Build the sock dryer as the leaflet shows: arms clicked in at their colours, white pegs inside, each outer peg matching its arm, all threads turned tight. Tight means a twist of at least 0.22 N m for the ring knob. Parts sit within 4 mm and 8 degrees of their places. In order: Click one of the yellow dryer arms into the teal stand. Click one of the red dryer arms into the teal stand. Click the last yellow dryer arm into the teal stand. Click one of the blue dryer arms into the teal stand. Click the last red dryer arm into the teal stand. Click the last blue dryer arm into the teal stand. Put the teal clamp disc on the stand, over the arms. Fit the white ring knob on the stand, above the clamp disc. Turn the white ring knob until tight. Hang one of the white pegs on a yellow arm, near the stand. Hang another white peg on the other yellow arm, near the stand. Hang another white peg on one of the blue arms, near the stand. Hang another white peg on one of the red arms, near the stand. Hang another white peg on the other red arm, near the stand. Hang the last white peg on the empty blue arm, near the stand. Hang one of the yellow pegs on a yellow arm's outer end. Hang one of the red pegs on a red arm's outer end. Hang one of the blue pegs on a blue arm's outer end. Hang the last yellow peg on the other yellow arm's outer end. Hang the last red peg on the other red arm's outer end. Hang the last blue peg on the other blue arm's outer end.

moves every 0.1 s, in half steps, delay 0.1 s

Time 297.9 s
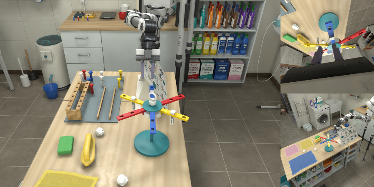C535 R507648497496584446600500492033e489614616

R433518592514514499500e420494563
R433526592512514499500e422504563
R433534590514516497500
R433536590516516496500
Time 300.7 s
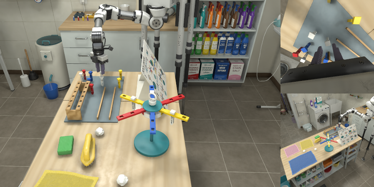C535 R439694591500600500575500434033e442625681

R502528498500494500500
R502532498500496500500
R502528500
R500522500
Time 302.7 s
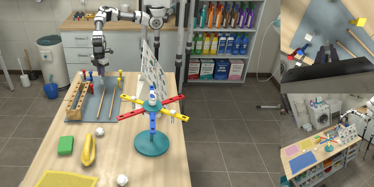C535 R440698591500600500578500437019e442627681

R512396497
R527396491500498500500
R546404483500492500500e520444482
R566416475502488500500e515468472
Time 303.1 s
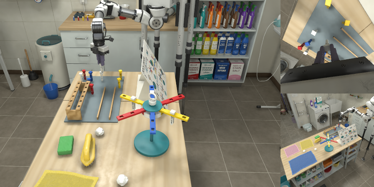C535 R443676590500600500578500437019e444617681

R579426469502488500500e510492461
R585436469500488498500
R587440469500488498500
R587438469500488500500
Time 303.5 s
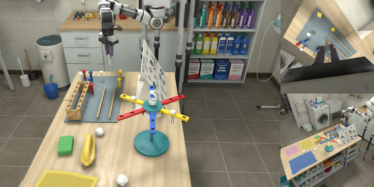C535 R459660584500600500583500445019e447611674

R589438466500486500500
R589440466500486500500
R589442468500486500500
R592442474500488500500e532480444
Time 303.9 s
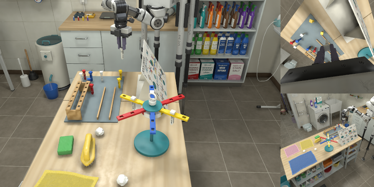C535 R478646577500600500588500453019e454605663

R594444476500488500500e532492440
R596448480500486498500
R599452485500484498500
R602454493500484500500
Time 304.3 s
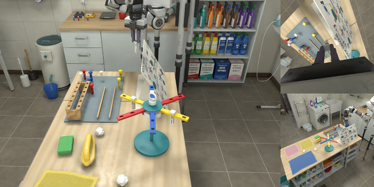C535 R498634572500600500593500462019e461601650

R604458499500486500500
R605464505500486500500e543488455
R606472509500488500500e541500451
R606478517500488500500e544496457
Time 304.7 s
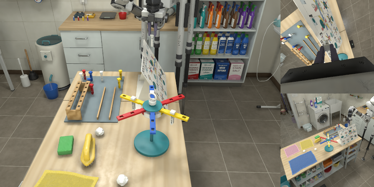C535 R521625572500600500596500473019e471596641

R607484525500488500500
R608490533500486498500
R607496539500486498500e542508459
R603498541500488498500e544510457
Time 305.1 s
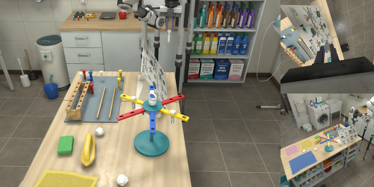C535 R544621577500600500598500482019e481594633

R603500541500488500500
R603500543500488500500
R605502543500486498500e562502463
R588520535500488498500e554522458
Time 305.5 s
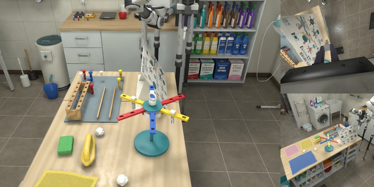C535 R567621586499600500600501491019e492594625

R559548522500492500500e531530467
R532556513
R513544507
R502526502
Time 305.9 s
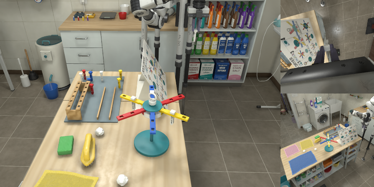C535 R581629592499600500600501498019e500599618

R498512498
hold
R500500500
hold
